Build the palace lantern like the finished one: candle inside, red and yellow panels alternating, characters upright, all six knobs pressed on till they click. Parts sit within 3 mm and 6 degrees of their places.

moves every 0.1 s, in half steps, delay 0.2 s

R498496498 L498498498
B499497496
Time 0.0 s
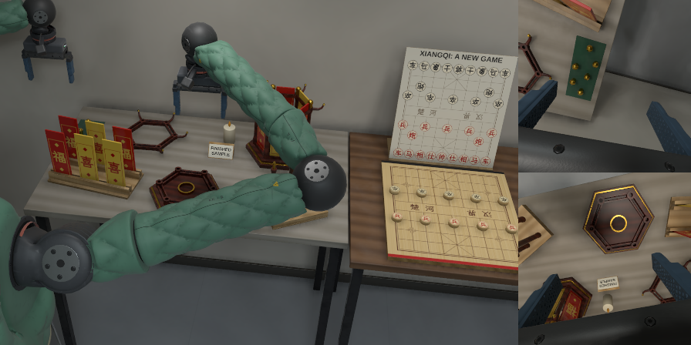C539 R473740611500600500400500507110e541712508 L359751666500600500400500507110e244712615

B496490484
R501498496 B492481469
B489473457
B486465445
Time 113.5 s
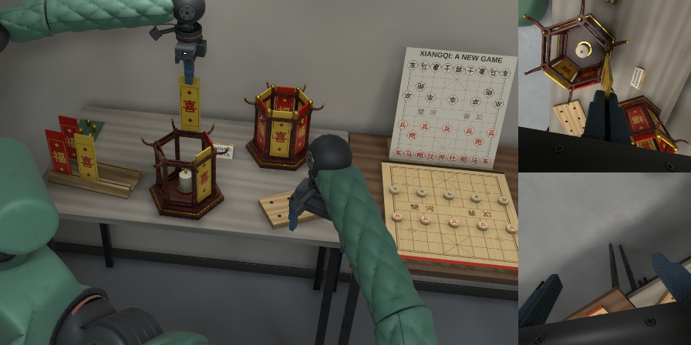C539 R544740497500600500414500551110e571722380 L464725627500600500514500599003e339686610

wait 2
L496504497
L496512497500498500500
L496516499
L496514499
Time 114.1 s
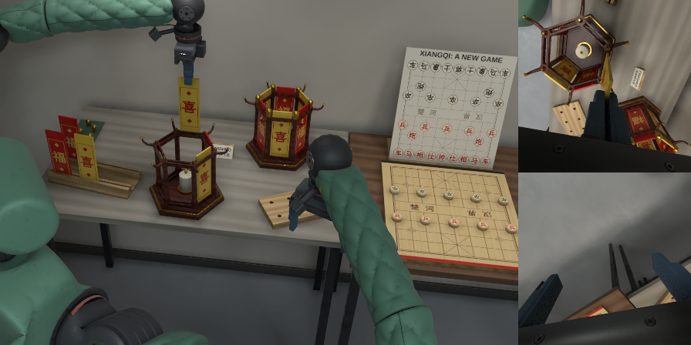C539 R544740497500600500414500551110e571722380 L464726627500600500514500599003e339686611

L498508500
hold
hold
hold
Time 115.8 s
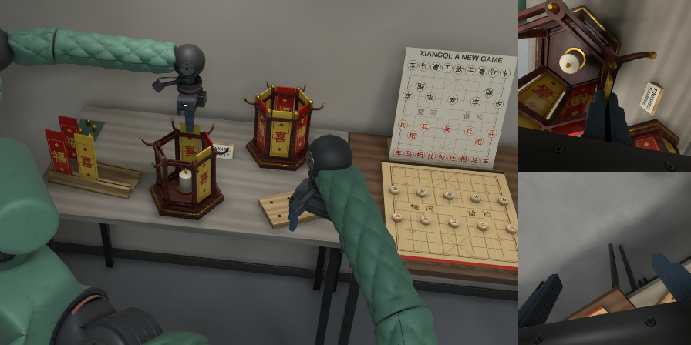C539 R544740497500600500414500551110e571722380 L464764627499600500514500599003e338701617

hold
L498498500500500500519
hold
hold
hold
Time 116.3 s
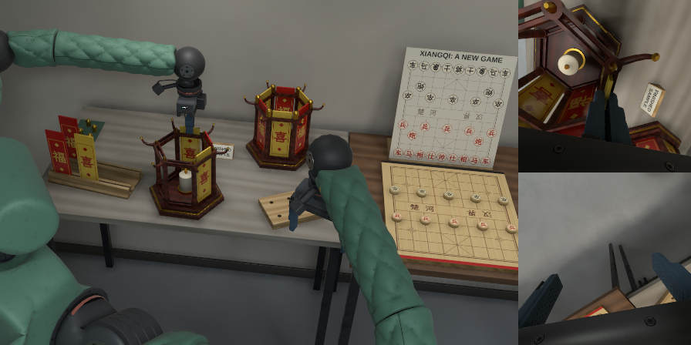C539 R544740497500600500414500551110e571722380 L464766627499600500514500599003e338702618

hold
hold
L496486499
L496468499
L482448497500502500500
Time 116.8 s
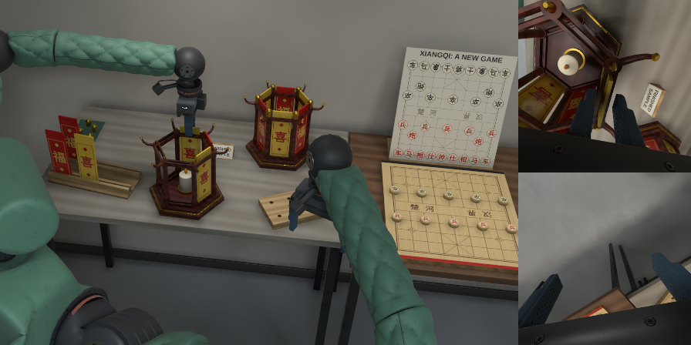C539 R544740497500600500414500551110e571722380 L464766627499600500514500599022e338702618

L459436493e473480491
L430442492500504500504e445482488
L407464488e422498490
L393486487500504500500e410512490
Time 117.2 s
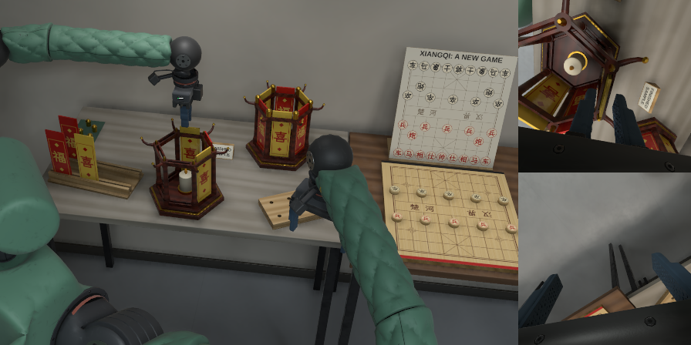C539 R544740497500600500414500551110e571722380 L460756627499600500514500599022e333698616

L393496487500506500500e411518488
L395498488498506500500e411520484
L397498486498506500500
L395500486
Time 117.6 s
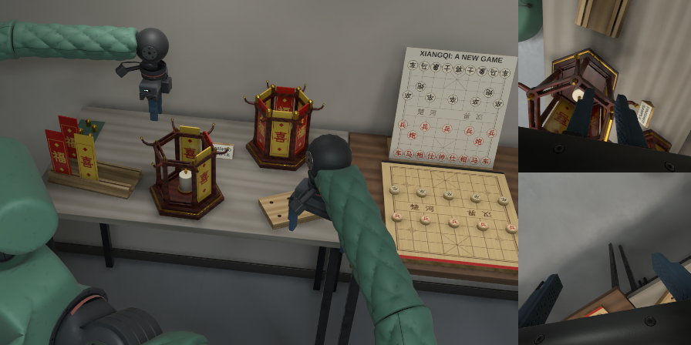C539 R543740497500600500414500551110e571722380 L438752624500600501518499598026e312699613

L391500485500504502500
L395500488500506502500e414528471
L397502488500506500500e412532466
L399514486500504500500e414544467
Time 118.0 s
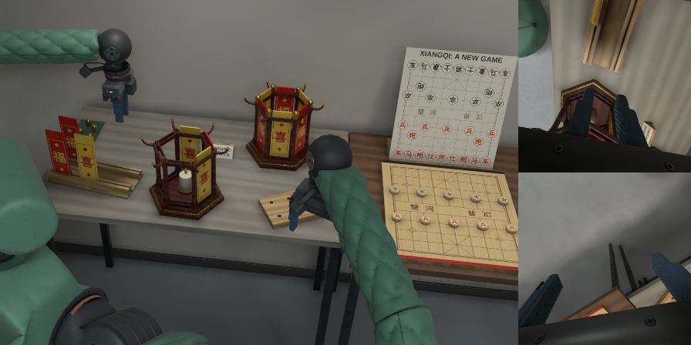C539 R544740497500600500414500551110e571722380 L415752621500600500522500598026e290705607

L407534488500504500500e424550468
L428546491e444540474
L464542496e475526490
L490528498500502502500
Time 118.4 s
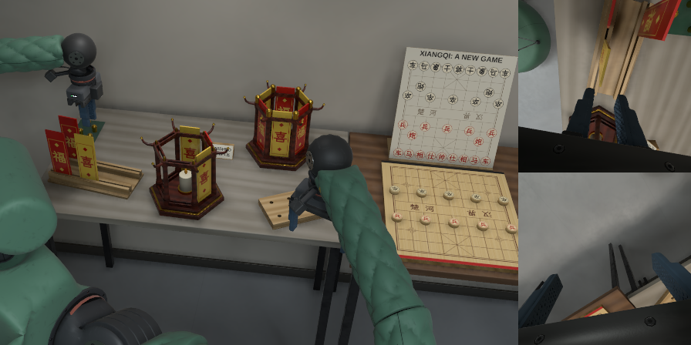C539 R543740497500600500414500551110e571722380 L394756618501600501525499597026e269715599

L500514498
L500504498500500500500
hold
hold
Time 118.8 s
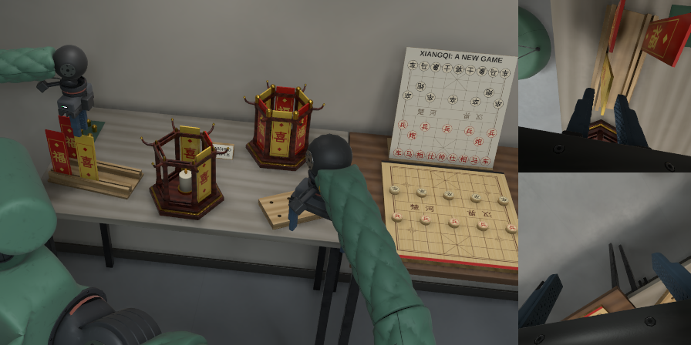C539 R544740497500600500414500551110e571722380 L389763618500600500527500596026e265718597

hold
hold
hold
hold
L500498498
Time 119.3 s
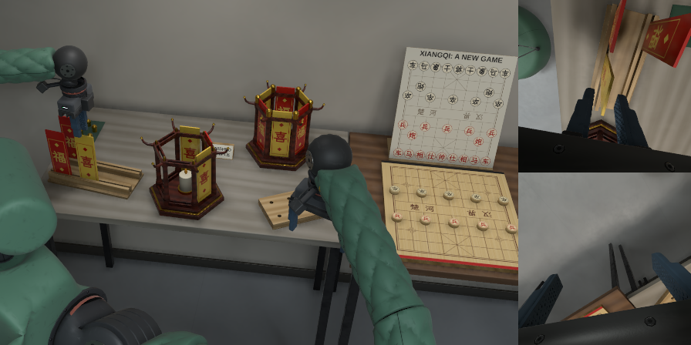C539 R543740497500600500414500551110e571722380 L389763618500600500526500596026e265719597

hold
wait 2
L500510498
L502524498
L502530498
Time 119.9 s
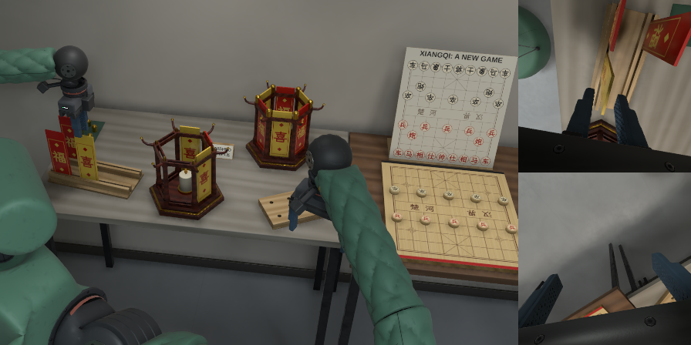C539 R543740497500600500414500551110e571722380 L389764618500600500526500596026e265719597

L500526498
L498514498
hold
hold
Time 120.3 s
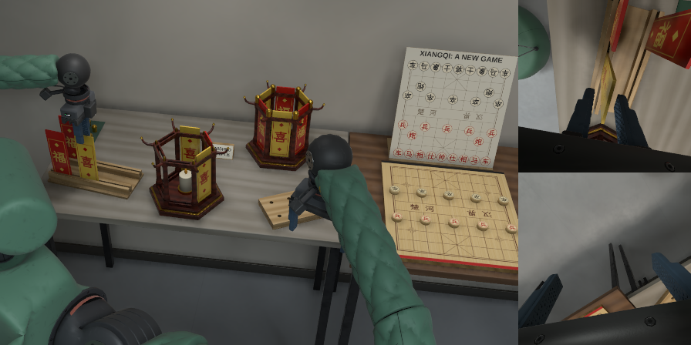C539 R544740497500600500414500551110e571722380 L390770618500600500526500596026e266721598

L498498500500500500474
hold
hold
hold
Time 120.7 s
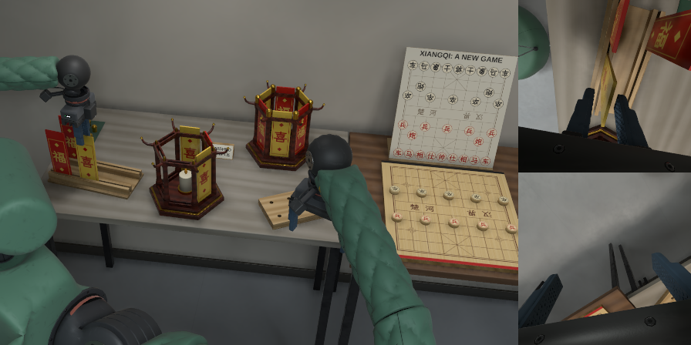C539 R543740497500600500414500551110e571722380 L390770618500600500526500596022e266721598

hold
hold
L498478498
L498456498
L500438498e510476502
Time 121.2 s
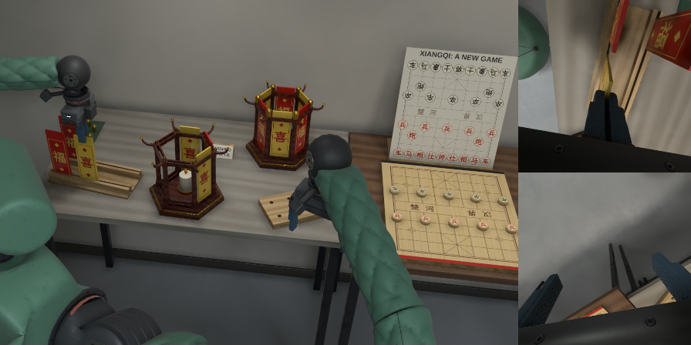C539 R543740497500600500414500551110e571722380 L390770618500600500526500596003e266721598

L502422498e514464500
L513408496500506500500e525460506
L528400491500514500500e540454513
L549402486500524500500e557448520
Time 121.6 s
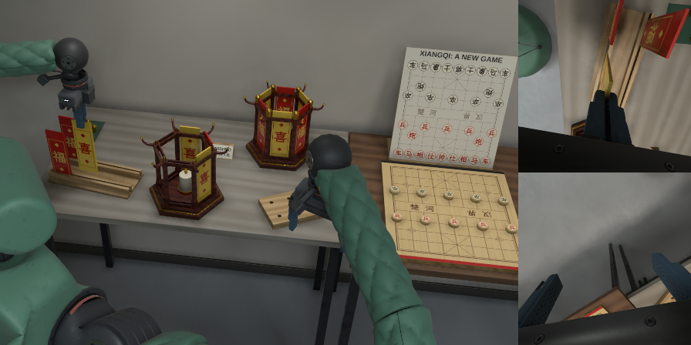C539 R543740497500600500414500551110e571722380 L391755618500600500527500596003e267716597

L564414481500532500500e573446525
L575430479500536500500e581448526
L579442477500538500500e583454527
L577450479500538500500e583460525
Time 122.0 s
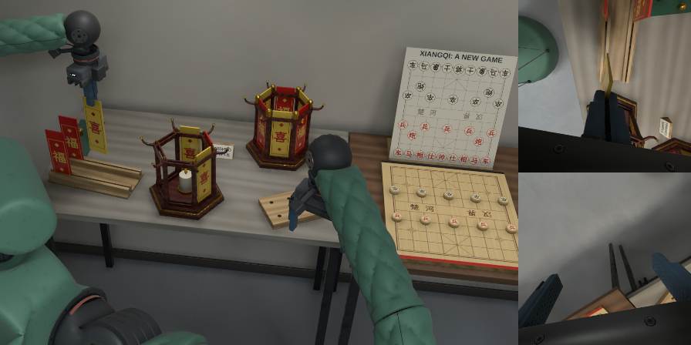C539 R544740497500600500414500551110e571722380 L403735615500600500546500589003e277705601

L577450479500538498500e584462521
L577450479500538498500e586466519
L577450477500538498500e588468518
L575456479500538500500e587472515
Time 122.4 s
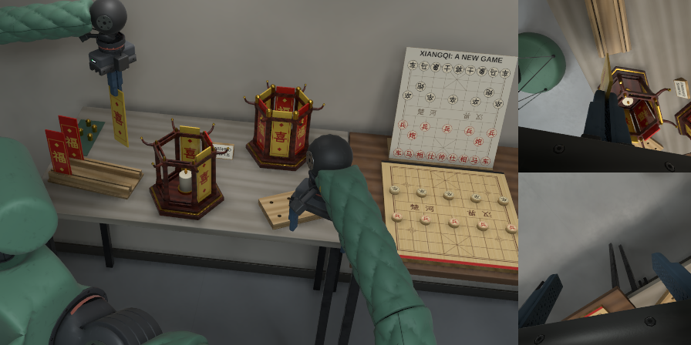C539 R544740497500600500414500551110e571722380 L421724610500600500570500572003e295695605

L575462479500538500500e589478516
L573492480500536500500e582492516
L564522483500532498500e570506518
L536538490500518498500
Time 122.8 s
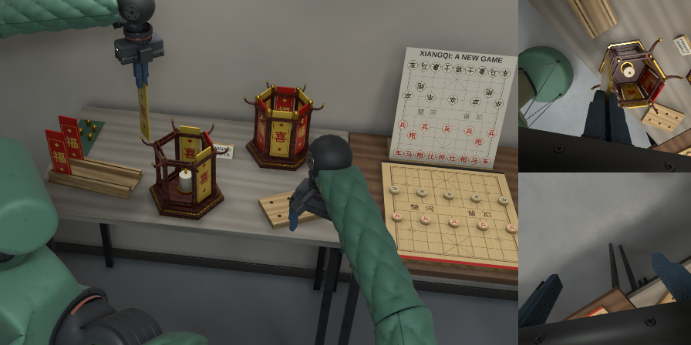C539 R544740497500600500414500551110e571722380 L439716605499600500587501548003e313688608

L509540495
L496524497500502498500
L496508499
hold
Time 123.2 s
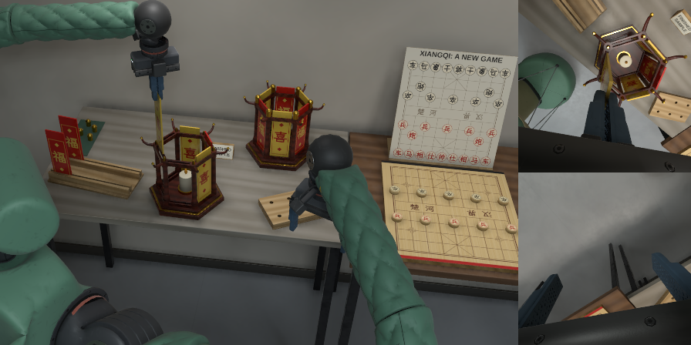C539 R544740497500600500414500551110e571722380 L446724604500600500593500538003e321690611

hold
hold
L496498499
hold
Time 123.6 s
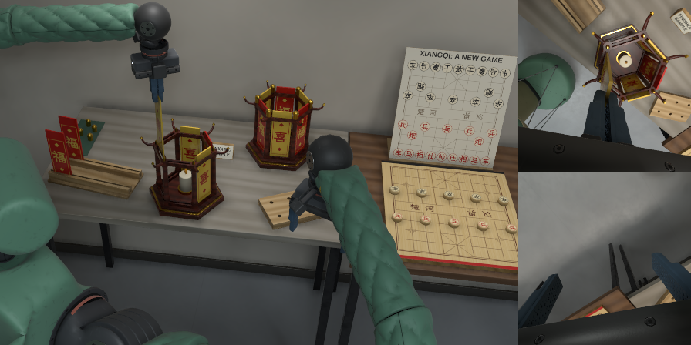C539 R544740497500600500414500551110e571722380 L446725603500600500593500537003e321691611

hold
L494496499
hold
hold
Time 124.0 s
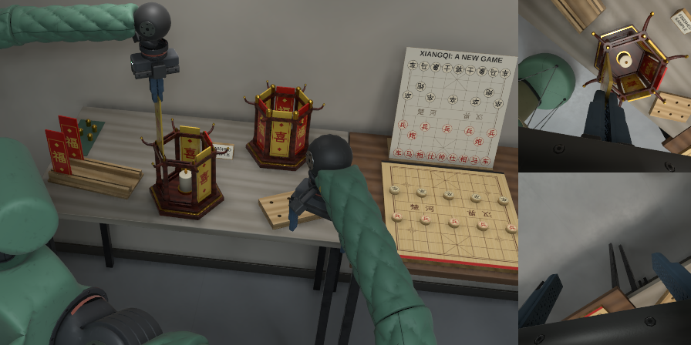C539 R544740497500600500414500551110e571722380 L446725603500600500593500537003e321691611

L496498499
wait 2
L496506497
L496512497
L496514499
L498514500
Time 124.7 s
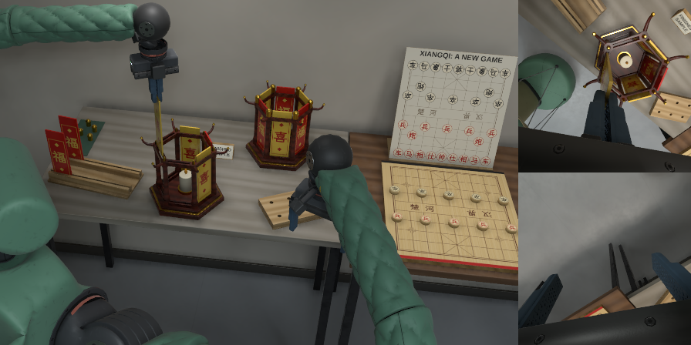C539 R544740497500600500414500551110e571722380 L445726603500600500593500537003e321692611

L498508500e510500502
Le510496500
hold
hold
